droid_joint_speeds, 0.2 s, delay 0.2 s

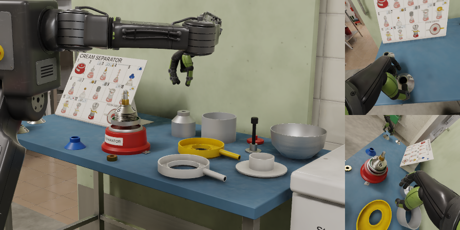R joints 80 70 -76 81 115 -71 -53, 496 -379 238, -1 0 -100, 50 87 0, 38, tips 15 20 124, 24 74 125, 6 73 125, -10 40 66, -21 39 59. L joints 67 59 -99 80 119 -19 -5, 533 278 42, -7 -47 -88, -99 14 0, 27, tips 16 -18 107, 16 -77 108, 7 -43 75, -10 -40 66, -22 -39 59. Torso joints 433. Base. Camera -1216 -840 524, 94 27 -22, 28 -96 1

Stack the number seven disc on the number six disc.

[0.00, 0.00, 0.00, 0.00, 0.00, 0.00, 0.00, 0.60, 0.000, 0.000, 0.000, 0.000, 0.000, 0.000, 0.000, 0.000, 0.000, 0.000, 0.000, 0.000, 0.000, 0.000, 0.000, -0.21, -0.09, 0.15, -0.14, 0.09, 0.02, -0.20, 0.72, 0.000, 0.000, 0.000, 0.000, 0.000, 0.000, 0.000, 0.000, 0.000, 0.000, 0.000, 0.000, 0.000, 0.000, 0.000, 0.000, 0.000, 0.000, 0.00]
